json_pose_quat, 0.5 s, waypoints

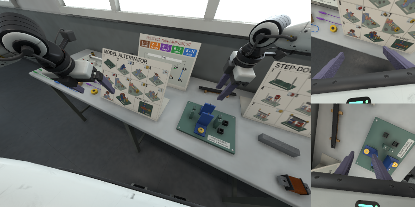R 570 -203 164, 19 -1 -98, -98 0 -19, 58. L 429 342 192, 41 7 -91, 18 -98 0, 128. Base. Head 12 48. Camera 147 17 494, 65 14 -75, 21 -98 0
{"right": {"position": [0.570, -0.203, 0.164], "rotation": [0.067, -0.703, 0.705, -0.071], "gripper": 0.058}, "left": {"position": [0.429, 0.342, 0.192], "rotation": [0.017, -0.973, -0.086, -0.212], "gripper": 0.128}, "base": [0.000, 0.000, 0.000], "head": [0.214, 0.844]}

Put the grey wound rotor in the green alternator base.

{"right": {"position": [0.510, -0.316, 0.185], "rotation": [0.035, -0.858, 0.485, -0.166]}, "left": {"rotation": [0.018, -0.973, -0.086, -0.212]}}
